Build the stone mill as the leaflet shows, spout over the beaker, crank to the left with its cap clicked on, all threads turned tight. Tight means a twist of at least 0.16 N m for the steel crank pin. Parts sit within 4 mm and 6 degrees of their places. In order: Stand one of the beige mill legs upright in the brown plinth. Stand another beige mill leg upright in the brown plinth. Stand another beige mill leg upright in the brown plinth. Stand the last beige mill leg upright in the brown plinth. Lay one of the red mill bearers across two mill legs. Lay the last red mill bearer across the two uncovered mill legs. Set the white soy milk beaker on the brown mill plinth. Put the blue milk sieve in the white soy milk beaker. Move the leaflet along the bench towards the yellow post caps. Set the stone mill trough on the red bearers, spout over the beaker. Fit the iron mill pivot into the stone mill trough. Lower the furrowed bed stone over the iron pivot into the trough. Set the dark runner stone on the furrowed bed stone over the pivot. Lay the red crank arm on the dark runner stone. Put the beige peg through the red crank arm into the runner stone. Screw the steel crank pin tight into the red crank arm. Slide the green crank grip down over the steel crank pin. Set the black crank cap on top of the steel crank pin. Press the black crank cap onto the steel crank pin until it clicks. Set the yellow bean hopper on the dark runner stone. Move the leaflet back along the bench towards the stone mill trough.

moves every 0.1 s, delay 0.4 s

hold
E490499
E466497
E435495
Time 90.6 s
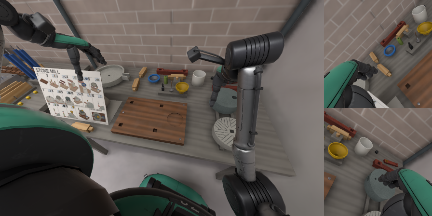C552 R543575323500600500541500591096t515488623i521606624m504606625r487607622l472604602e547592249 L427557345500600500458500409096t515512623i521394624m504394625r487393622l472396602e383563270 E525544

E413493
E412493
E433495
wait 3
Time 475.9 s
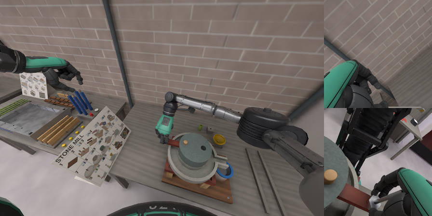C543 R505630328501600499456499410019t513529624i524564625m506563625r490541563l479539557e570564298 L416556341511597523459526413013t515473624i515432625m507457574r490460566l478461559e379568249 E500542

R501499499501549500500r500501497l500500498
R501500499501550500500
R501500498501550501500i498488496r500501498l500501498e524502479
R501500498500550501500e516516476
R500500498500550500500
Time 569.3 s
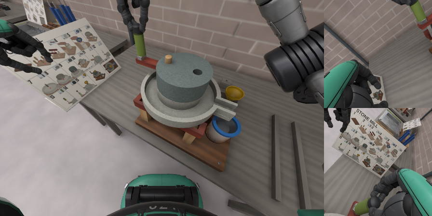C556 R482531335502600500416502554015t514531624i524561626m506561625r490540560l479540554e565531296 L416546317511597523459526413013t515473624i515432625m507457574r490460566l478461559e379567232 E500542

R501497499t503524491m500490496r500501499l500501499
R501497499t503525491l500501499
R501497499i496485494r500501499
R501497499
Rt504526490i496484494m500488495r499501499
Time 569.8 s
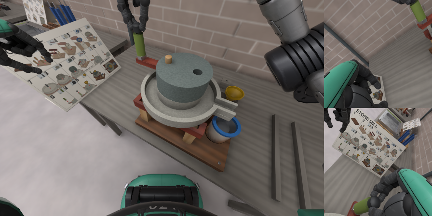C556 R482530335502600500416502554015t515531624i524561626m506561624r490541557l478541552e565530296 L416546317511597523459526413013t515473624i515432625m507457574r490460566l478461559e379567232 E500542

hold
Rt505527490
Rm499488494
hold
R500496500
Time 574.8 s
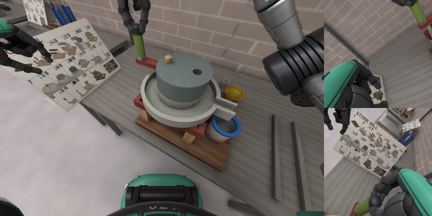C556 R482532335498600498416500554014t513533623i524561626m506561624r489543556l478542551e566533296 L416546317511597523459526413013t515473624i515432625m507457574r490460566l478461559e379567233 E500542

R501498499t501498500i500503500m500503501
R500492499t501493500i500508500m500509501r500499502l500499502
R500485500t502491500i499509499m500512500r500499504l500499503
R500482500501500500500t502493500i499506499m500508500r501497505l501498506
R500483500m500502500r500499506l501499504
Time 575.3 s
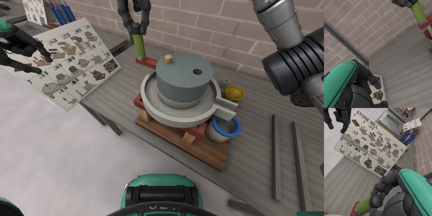C556 R482533334499600497416501554018t512530624i524564626m506562624r489543556l478542551e566533296 L416546317511597523459526413013t515473624i515432625m507457574r490460566l478461559e379567232 E500542

R500490499l500500503
R500496499r500500504l500500502
hold
Rr500500502
R500500500l501500501
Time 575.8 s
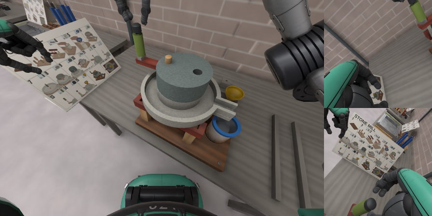C556 R482526335499600498416500554036t515521624i523572625m506573625r490540562l478540556e564529296 L416546317511597523459526413013t515473624i515432625m507457574r490460566l478461559e379567232 E500542

Rt500504500i500496500m500496500r500500501l501499502
R500499501501500498500
R500499501501500497500i500496500m500496500
R500500500501500498500t500503500i500496500m500496500
Ri500496500m500496500
R501501500t500503500i500496500m500496500
R500501500i500496500m500496500
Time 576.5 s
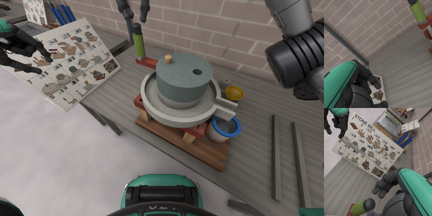C556 R482525335501600499416501554030t515524624i523569625m506569625r490540566l479539560e563528296 L416546317511597523459526413013t515473624i515432625m507457574r490460566l478461559e379567232 E500542

Rt500503500i500496500m500496500
R500501500t500503500i500496500m500496500
R500501500t500503500i500495500m500496500
Rt500503500i500495500m500496500
R500501499t500503500i500495500m500496500
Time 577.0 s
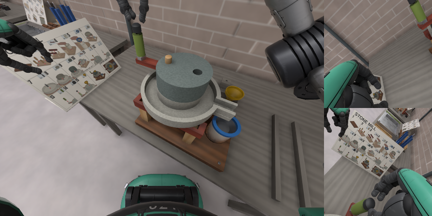C556 R482526335501600500416501554021t515527624i523563625m506563625r490540566l479539560e563528296 L416546317511597523459526413013t515473624i515432625m507457574r490460566l478461559e379567232 E500542

Rt500503500i500495500m500496500
Rt500503500i500495500m500495500
Rt500504500i500495500m500495500
Rm500495500
Rt500504500m500497500
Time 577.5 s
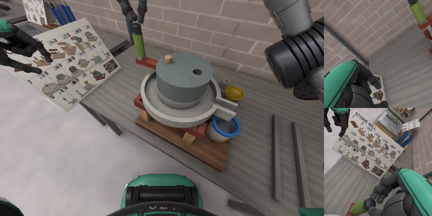C556 R482526335501600500416501554010t515532624i523556625m506557625r490540566l479539560e563528296 L416546317511597523459526413013t515473624i515432625m507457574r490460566l478461559e379567232 E500542

Rt500504500
hold
R500500500t500504500
R501502500t500504500
R501505500
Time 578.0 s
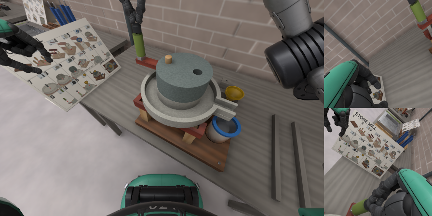C556 R482526335501600500416501554000t515536624i523551626m506551625r490540566l479539560e563528296 L416546317511597523459526413013t515473624i515432625m507457574r490460566l478461559e379567232 E500542

R502507499t500502499i500498499m500498499
R502510499t501509497i499495498m499495498r500500498l500501498
R502512500t500504499i500497499m500498499r500500497l501500497
R502513500t500503499
R502513500499500498500r500500497l500500498
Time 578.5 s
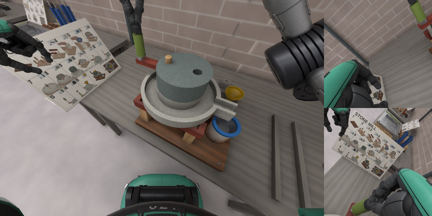C556 R482527335501600500416501554000t515540624i523551626m506550625r490540566l479539560e564529296 L416546317511597523459526413013t515473624i515432625m507457574r490460566l478461559e379567233 E500542

R502514500t500506498i499497499m500498499r500501498l500501498
Rt501514494i498493497m499494497r500501498
R502515500t502520491i497490495m499491495r500501497l500501498
Ri497490496l500501498
R503515500r500500497l500501498
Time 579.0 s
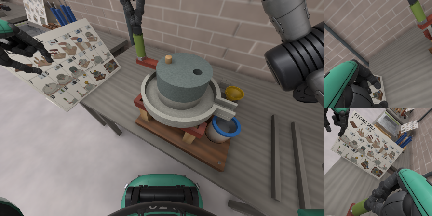C556 R482527335500600501416499554000t515541624i524550625m506550625r490540562l479539556e565530296 L416546317512597523459526413013t515473624i515432625m507457574r490460566l478461559e379567233 E500542

Rt501512495i497492497m498494497r500501498l500501498
Rt501511496i498493497m498495498
Rt501512495m499494497
Rt501513495i498492497m500494497
Rt501515494r499501499
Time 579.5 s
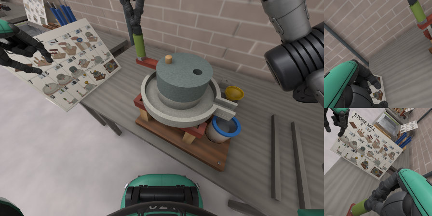C556 R482527335499600501416499554000t516544623i524550625m507548624r490541559l478541553e565530296 L416546317512597523459526413013t515473624i515432625m507457574r490460566l478461559e379567233 E500542

Ri497491496m499493496
Rt501517493l500500499
R501503501499500499500t501513494i497494497m499496497l501500500
R502508501498500497500t500498499i500506501m499507500r500500502l501498502
R502509500498499496500t499481501i502518501m499521502r500498506l501498505
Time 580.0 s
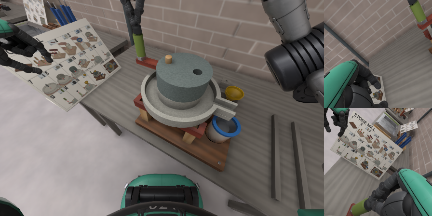C556 R482527335499600501416499554000t516543623i524550625m507548624r490542558l478542552e565530296 L416546317512597523459526413013t515473624i515432625m507457574r490460566l478461559e379567233 E500542

R501507500t499476501i502520501m500520502r500499504l501498507
R500504501499500498500i501520500m499519501l500499505
R499499502i501524501m500510500r500500502l500500503
R498495501501500500500i499512500
R499492499501500501500t500500501i499502500m500501500r500500502e502492499
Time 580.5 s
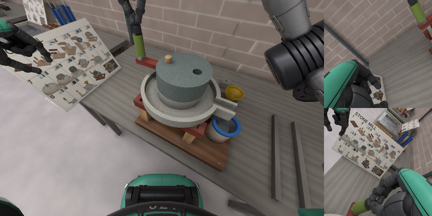C556 R482527334502600500416502554007t516536623i524555625m506560625r490541561l479540555e564530296 L416546317511597523459526413013t515473624i515432625m507457574r490460566l478461559e379567233 E500542

R500495499i499496500r500500502e504493499
hold
R500501500
Rr500499501
hold
